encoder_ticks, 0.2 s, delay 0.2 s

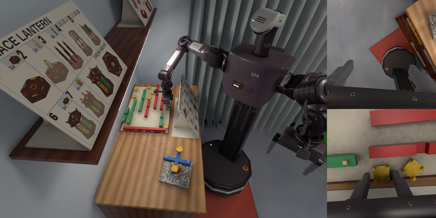R joints 92 105 -121 113 -64 -12 -34, 250 -484 846, -1 0 -100, -76 -65 0, 44. L joints 157 37 -148 94 -83 48 123, 458 306 1233, 0 1 -100, 0 -100 -1, 110. Torso joints 771. Base. Camera 981 235 1806, -50 -52 -69, -70 71 -3
3098,3238,666,3336,1322,1910,1660,44,3836,2468,364,3118,1108,2589,3451,110,771,0,0,2048

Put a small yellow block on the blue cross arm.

3081,3211,633,3313,1376,1910,1656,4,3837,2468,364,3119,1107,2588,3451,110,771,0,0,2048
